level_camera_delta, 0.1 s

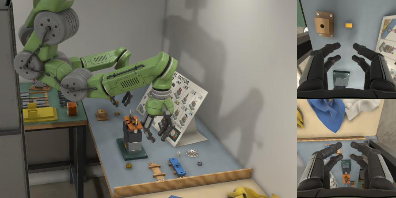R 70 628 1075, 0 100 0, -96 0 -29, 20, tips 18 -18 147, 18 18 146, -18 18 147, -18 -18 147. L -94 800 1681, 0 100 -1, 93 1 37, 30, tips 18 23 146, 18 -23 147, -18 -24 146, -18 23 146. Base. Camera 1703, 3 42 91, 100 -7 0

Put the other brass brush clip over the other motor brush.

R500500500500500500501t500500500i500500500m500500500r500500500 L491530533501499500501t500500500i500500500m500500500r500500500 B500500500
